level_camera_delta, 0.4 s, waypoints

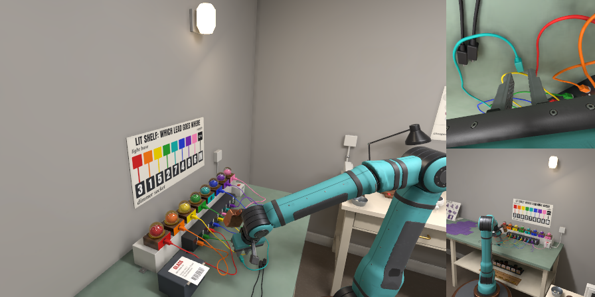R 80 636 729, -14 90 41, -95 0 -32, 24. Camera 681, 0 29 96, 100 -1 0

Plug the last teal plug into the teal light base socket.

R499528506499504500500
